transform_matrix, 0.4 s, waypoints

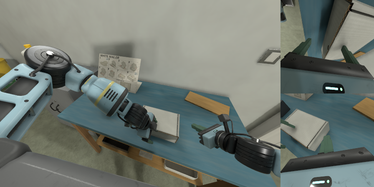R 449 -204 124, 69 41 -60, 54 -84 5, 0. L 407 -1 77, 23 -37 -90, 95 -9 28, 100. Base. Camera 150 17 563, 74 15 -66, 20 -98 0
right matrix: 0.483 0.542 0.688 0.449 0.361 -0.839 0.407 -0.204 0.798 0.052 -0.601 0.124; gripper: 0.000
left matrix: 0.191 0.954 0.229 0.407 0.922 -0.094 -0.374 -0.001 -0.336 0.283 -0.898 0.077; gripper: 0.100
base: 0.000 0.000 0.000

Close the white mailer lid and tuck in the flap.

right matrix: 0.440 0.738 0.511 0.464 0.562 -0.670 0.485 -0.220 0.701 0.074 -0.709 0.133
left matrix: 0.158 0.968 0.193 0.407 0.921 -0.074 -0.382 0.004 -0.356 0.238 -0.904 0.110
